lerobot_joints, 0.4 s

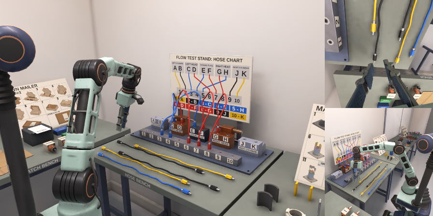R joints -29 24 -5 81 19 75 87, 470 305 108, -11 27 -96, -92 -40 -1, 30. Torso joints 138. Base. Camera -340 -709 572, 71 64 -29, 66 -75 -4
{"j1.pos": -29.4, "j2.pos": 23.7, "j3.pos": -4.7, "j4.pos": 80.7, "j5.pos": 19.3, "j6.pos": 75.5, "j7.pos": 86.8, "grip.pos": 22, "t1.pos": 138.4, "forward.pos": 0.0, "left.pos": 0.0, "turn_left.pos": 0.0}

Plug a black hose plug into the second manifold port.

{"j1.pos": -17.7, "j2.pos": 20.5, "j3.pos": -1.3, "j4.pos": 98.3, "j5.pos": 48.4, "j6.pos": 61.5, "j7.pos": 77.1, "grip.pos": 34, "t1.pos": 138.3, "forward.pos": 0.0, "left.pos": -0.1, "turn_left.pos": 0.0}
